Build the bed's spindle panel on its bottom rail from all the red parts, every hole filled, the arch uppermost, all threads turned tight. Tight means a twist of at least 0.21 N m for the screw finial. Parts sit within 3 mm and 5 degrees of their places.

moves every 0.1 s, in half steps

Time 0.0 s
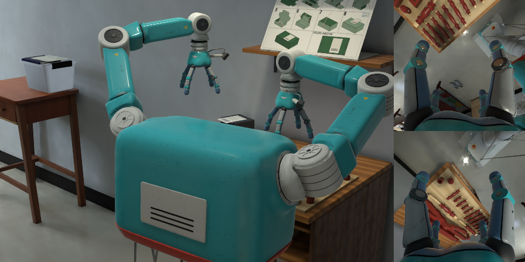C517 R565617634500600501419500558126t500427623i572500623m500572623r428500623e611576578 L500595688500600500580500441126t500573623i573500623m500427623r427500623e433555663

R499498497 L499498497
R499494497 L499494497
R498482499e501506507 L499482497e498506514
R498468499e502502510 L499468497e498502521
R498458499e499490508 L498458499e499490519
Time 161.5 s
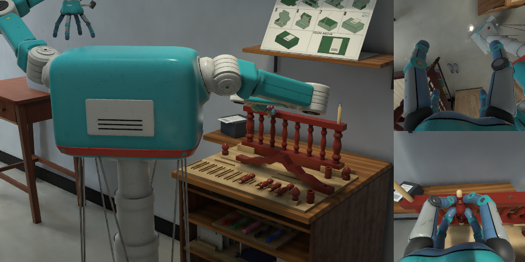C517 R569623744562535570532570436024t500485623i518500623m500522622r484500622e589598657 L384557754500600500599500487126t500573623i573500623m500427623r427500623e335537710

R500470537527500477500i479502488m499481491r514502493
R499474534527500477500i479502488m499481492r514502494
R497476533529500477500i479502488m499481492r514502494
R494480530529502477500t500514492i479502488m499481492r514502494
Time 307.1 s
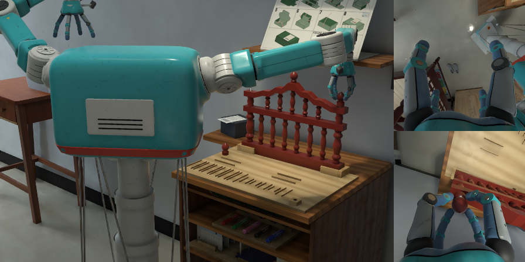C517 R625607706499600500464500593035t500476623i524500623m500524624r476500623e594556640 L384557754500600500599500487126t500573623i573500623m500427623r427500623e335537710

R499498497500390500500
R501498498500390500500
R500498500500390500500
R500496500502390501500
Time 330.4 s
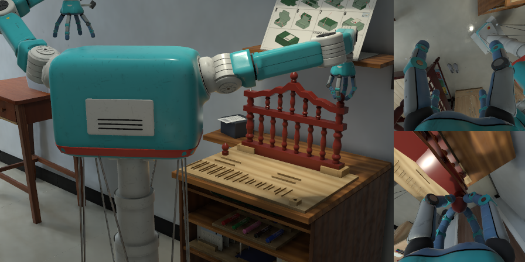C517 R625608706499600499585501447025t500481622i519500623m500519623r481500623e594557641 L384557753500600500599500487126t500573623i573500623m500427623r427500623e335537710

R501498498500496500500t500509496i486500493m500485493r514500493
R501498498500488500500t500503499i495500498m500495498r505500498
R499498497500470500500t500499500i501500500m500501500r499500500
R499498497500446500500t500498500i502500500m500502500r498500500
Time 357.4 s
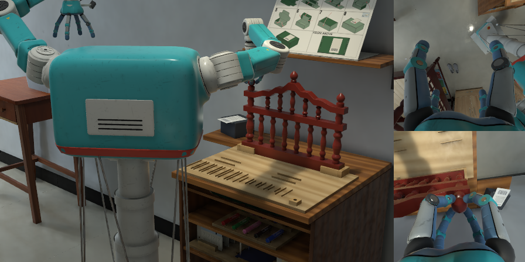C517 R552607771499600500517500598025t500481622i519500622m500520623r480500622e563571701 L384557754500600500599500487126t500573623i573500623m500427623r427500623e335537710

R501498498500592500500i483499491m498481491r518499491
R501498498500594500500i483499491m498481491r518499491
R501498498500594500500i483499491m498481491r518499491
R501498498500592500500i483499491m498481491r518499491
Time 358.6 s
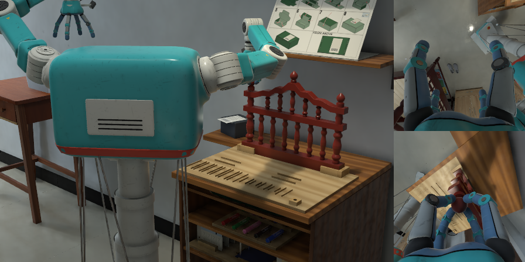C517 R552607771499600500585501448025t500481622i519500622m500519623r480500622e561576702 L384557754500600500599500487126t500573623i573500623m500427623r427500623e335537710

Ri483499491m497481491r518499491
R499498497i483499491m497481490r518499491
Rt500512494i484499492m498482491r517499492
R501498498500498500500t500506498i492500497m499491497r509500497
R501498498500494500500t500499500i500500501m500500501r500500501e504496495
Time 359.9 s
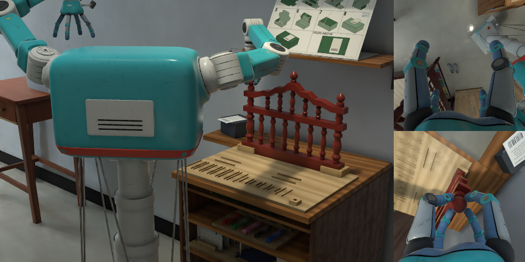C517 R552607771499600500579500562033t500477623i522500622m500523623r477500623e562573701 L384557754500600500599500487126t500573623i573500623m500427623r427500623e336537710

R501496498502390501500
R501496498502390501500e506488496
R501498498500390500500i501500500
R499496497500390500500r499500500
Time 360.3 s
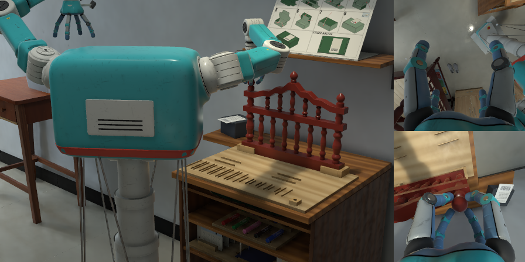C517 R552607771499600501509500600034t500477623i523500623m500524623r477500623e563571701 L384557754500600500599500487126t500573623i573500623m500427623r427500623e336537710

R499498497499388502500
R501498498501390503500
R499498497502390501500t500499500m500501500
R499496497502390501500
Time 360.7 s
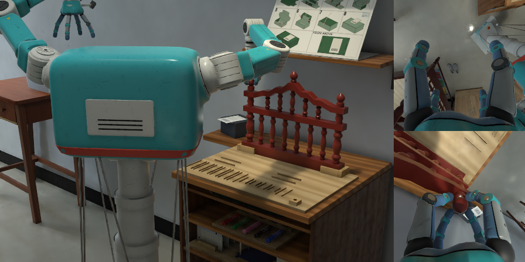C517 R552607771498600500433499574034t500476623i524500623m500524623r476500623e563571701 L384557754500600500599500487126t500573623i573500623m500427623r427500623e336537710

R499496497500390500500
R500496500500390500500
R500498500502390501500e503488499
R499496497502390501500
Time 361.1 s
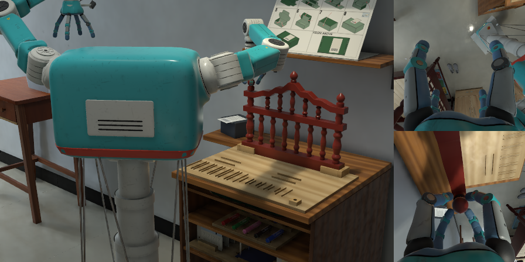C517 R552607771498600500400498501036t500476623i524500623m500524623r476500623e563569701 L384558754500600500599500487126t500573623i573500623m500427623r427500623e336537710

R500496496502390501500
R501496498502390501500
R501498498500420500500
R501496498500462500500
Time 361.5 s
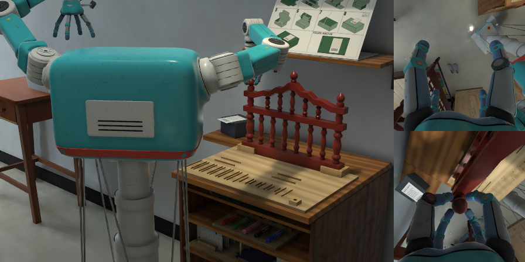C517 R552607771499600499419499441036t500476623i524500623m500524623r476500623e563569701 L384557754500600500599500487126t500573623i573500623m500427623r427500623e336537710

hold
hold
R499498497
R499498497500504500500t500505500i496500500m500496500r504500500
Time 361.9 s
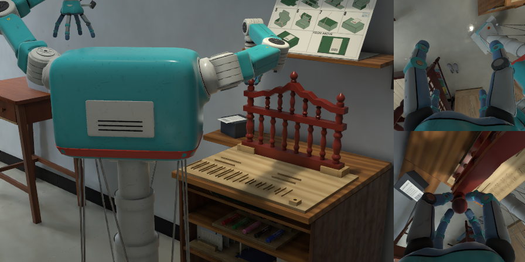C517 R552607771499600500421499438036t500476623i524500623m500524623r476500623e563569701 L384557754500600500599500487126t500573623i573500623m500427623r427500623e336537710

R498496499500508500500
R499496497500522500500i496500500m500496500
R499496497501540498500t500505500i495500500m500495500r504500500
R501498498499568497500t500501500i501500500m500500499r502500500
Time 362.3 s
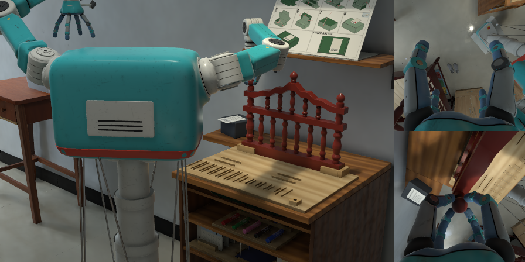C517 R552607771499600500409499458028t500480624i521500624m500522624r479500623e563569701 L384557754500600500599500487126t500573623i573500623m500427623r427500623e336537710

R501498498498590499500t500505498i493500497m500492497r507500497
R499498497500600500500t500510495i485500493m500485493r514500493
R499498497501602498500t500514493i480500490m500479490r519500490
R501496498499602497500t500513493e497500501
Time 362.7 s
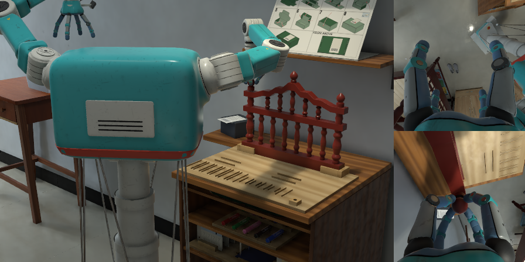C517 R552607771499600499405499530025t500482623i519500623m500520623r480500622e563570701 L384557754500600500599500487126t500573623i573500623m500427623r427500623e336537710

R500496500498602499500
R498496499500602500500
R499496497501602498500m500481491
R499494497499602497500
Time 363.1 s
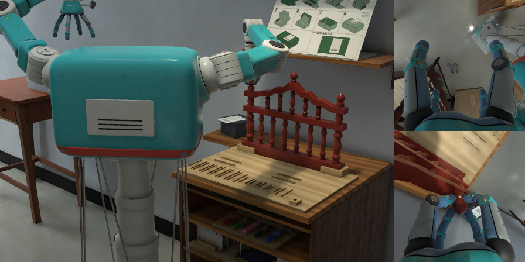C517 R552607771499600499452500587025t500482623i519500623m500520623r481500622e562571701 L384557754500600500599500487126t500573623i573500623m500427623r427500623e335537710

R499496497498602499500e499496502
R501496498499602497500
R501494498499602497500
R499496497501602498500
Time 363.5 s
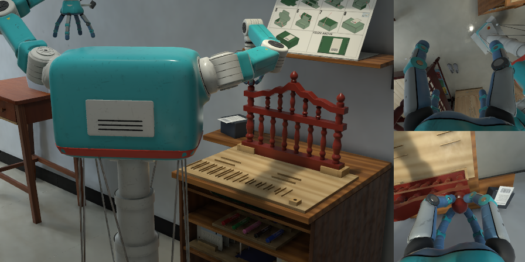C517 R552607771499600499525502597025t500482623i519500623m500520623r481500622e562571702 L384557754500600500599500487126t500573623i573500623m500427623r427500623e336537710

R499496497501602498500
R501496498498602499500
R501496498498602499500
R499496497501602498500
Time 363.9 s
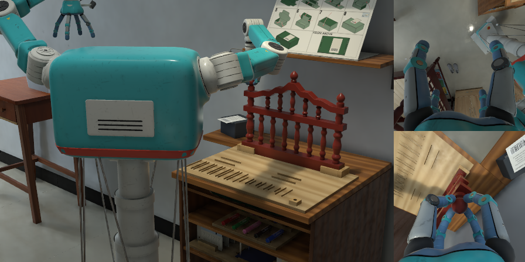C517 R552607771498600499585502553025t500482623i519500622m500520623r481500622e561573702 L384557754500600500599500487126t500573623i573500623m500427623r427500623e336537710

R499496497501602498500
R499496497498602499500e498500499
R499496497498602499500
R501496498499602497500
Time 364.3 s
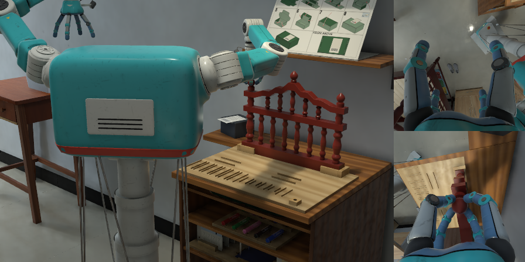C517 R552607771498600499598502480025t500482622i519500622m500520623r481500622e561573702 L384557754500600500599500487126t500573623i573500623m500427623r427500623e335536710

R502496496499594497500e503496497
R501494498500560500500
hold
R500496496500504500500
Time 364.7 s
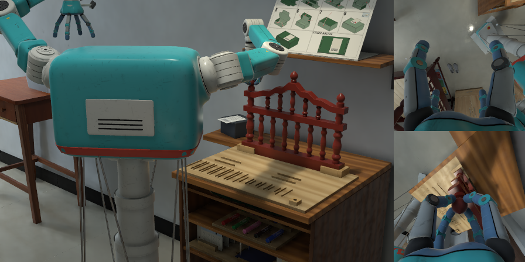C517 R552607771498600499584501446025t500482622i519500622m500520623r481500622e562573702 L384557754500600500599500487126t500573623i573500623m500427623r427500623e335537710

hold
hold
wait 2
R501494498500496500500t500506497i491500496m500490496r509500496
R501494498500488500500t500501500i499500500m500499500r501500500
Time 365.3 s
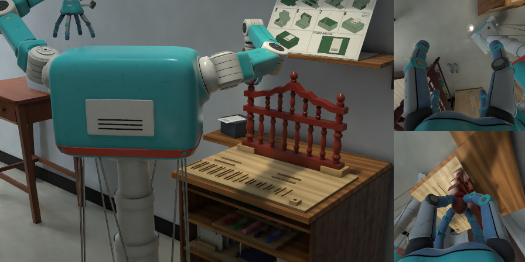C517 R552607771498600499585501447025t500481623i519500622m500520623r480500622e562573702 L384557754500600500599500487126t500573623i573500623m500427623r427500623e335537710

R499496497502470501500t500499500i501500500m500501500r499500500
R499496497502448501500t500498500i502500500m500503500r497500500
R501496498501420503500t500498500i502500500
R501496498501400503500
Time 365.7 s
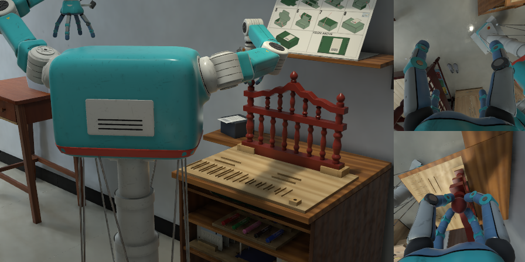C517 R552607771498600499598502483031t500479623i521500623m500523623r477500623e562573702 L384557754500600500599500487126t500573623i573500623m500427623r427500623e335537710

R501498498502392501500i501500500e503492497
R499498497502390501500t500500499
R499496497501390503500t500500499r501500500
R501498498501390503500
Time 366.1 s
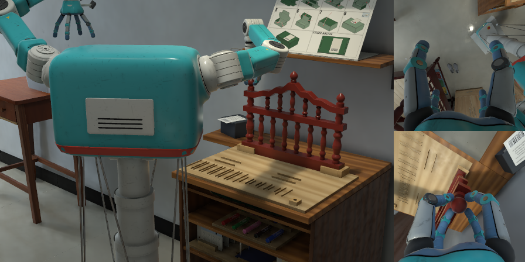C517 R552607771498600499580502559032t500478623i522500623m500523623r477500622e562571702 L384557753500600500599500487126t500573623i573500623m500427623r427500623e335536710

R501496498502390501500
R501496498502390501500
R499496497501390503500
R499498497501390503500e503490499
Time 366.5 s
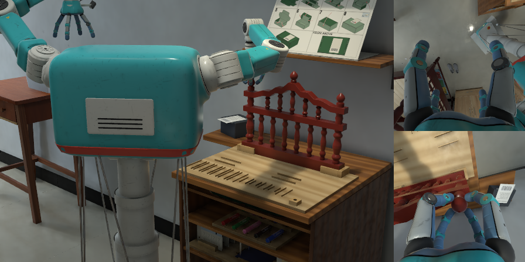C517 R552607771498600499521501598033t500478622i522500623m500523623r478500622e562571702 L384557754500600500599500487126t500573623i573500623m500427623r427500623e335536710

R501498498501390503500
R501496498502390501500
R499496497502388501500
R499496497502390501500
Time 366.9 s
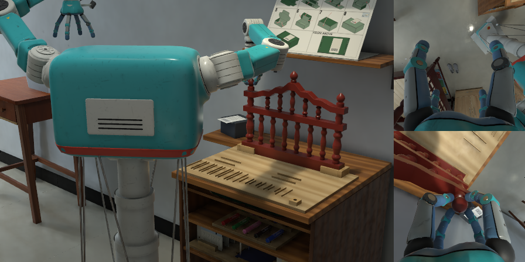C517 R552607771498600499443500582032t500478622i523500623m500523623r478500622e563569701 L384557754500600500599500487126t500573623i573500623m500427623r427500623e335536710

R501496498501390503500
R501498498501388503500
R499498497501390503500
R499498497502390501500
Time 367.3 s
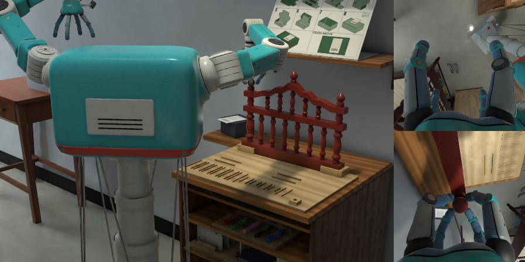C517 R552607771498600499400498503032t500478622i523500623m500523623r478500622e563569701 L384557754500600500599500487126t500573623i573500623m500427623r427500623e335536710

R501496498502390501500t500499500e503492499
R501496498502396501500t500499501i501500500r499500501
R501496498502436501500
R499498497500476500500r499500500
